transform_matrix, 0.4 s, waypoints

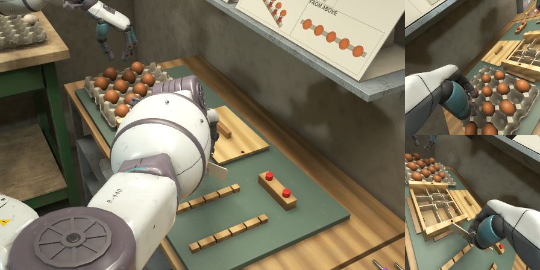R 727 -237 150, 2 2 -100, 88 47 2, 0, tips 22 49 153, 29 67 154, 6 67 155. L 781 292 174, 0 0 -100, -89 46 0, 19, tips 21 -39 153, 29 -78 155, 5 -78 154. Base. Camera 258 -919 801, 47 66 -58, 83 -56 2
right matrix: -0.465 0.885 0.016 0.727 0.885 0.465 0.018 -0.237 0.008 0.022 -1.000 0.150; gripper: 0.000; thumb: 0.022 0.049 0.153; index: 0.029 0.067 0.154; middle: 0.006 0.067 0.155
left matrix: -0.457 -0.889 0.001 0.781 -0.889 0.457 -0.001 0.292 0.000 -0.001 -1.000 0.174; gripper: 0.019; thumb: 0.021 -0.039 0.153; index: 0.029 -0.078 0.155; middle: 0.005 -0.078 0.154
base: 0.000 0.000 0.000

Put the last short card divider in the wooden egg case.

right matrix: -0.800 0.599 0.019 0.729 0.599 0.800 0.040 -0.174 0.009 0.043 -0.999 0.149; thumb: 0.024 0.066 0.147; index: 0.029 0.058 0.150; middle: 0.006 0.061 0.152
left matrix: -0.458 -0.889 0.001 0.781 -0.889 0.458 -0.001 0.292 0.001 -0.001 -1.000 0.174; thumb: 0.021 -0.038 0.153; index: 0.029 -0.079 0.155
